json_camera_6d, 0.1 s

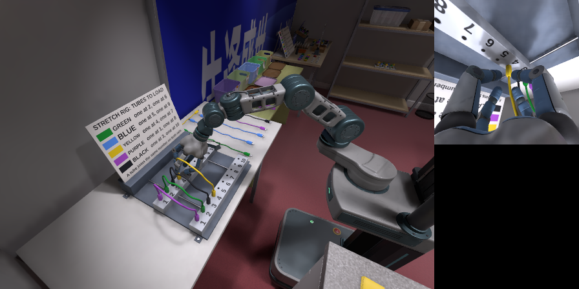R -143 89 814, -49 74 47, -40 29 -87, 35, tips 0 -26 157, 26 0 157, 0 28 158, -27 0 157. Base. Camera 1515, 1 -75 -66
{"arm": {"position": [-0.143, 0.089, 0.814], "rotation": [0.775, 0.614, -0.151, -0.397, 0.286, -0.872], "gripper": 0.035, "thumb": [0.000, -0.026, 0.157], "index": [0.026, 0.000, 0.157], "middle": [0.000, 0.028, 0.158], "ring": [-0.027, 0.000, 0.157]}, "base": [0.000, 0.000, 0.000]}

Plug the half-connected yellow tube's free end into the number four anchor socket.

{"arm": {"position": [-0.122, 0.067, 0.809], "rotation": [0.776, 0.613, -0.150, -0.392, 0.283, -0.876], "gripper": 0.034, "thumb": [0.000, -0.026, 0.158], "index": [0.026, 0.000, 0.157], "middle": [0.000, 0.027, 0.158], "ring": [-0.026, 0.000, 0.157]}, "base": [0.000, 0.000, 0.000]}
